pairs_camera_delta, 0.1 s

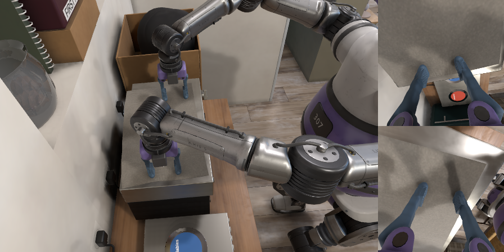R -47 -107 918, 6 64 77, 99 -11 2, 54. L -66 116 723, 6 64 77, 99 -12 2, 55. Camera 850, -6 -66 -75

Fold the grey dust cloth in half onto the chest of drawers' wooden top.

R: position x=-15 y=-9 z=-13 rotation rx=+0.0 ry=+0.3 rz=+0.1 | L: position x=+0 y=+2 z=+1 rotation rx=+0.0 ry=+0.2 rz=+0.2 grip=-1
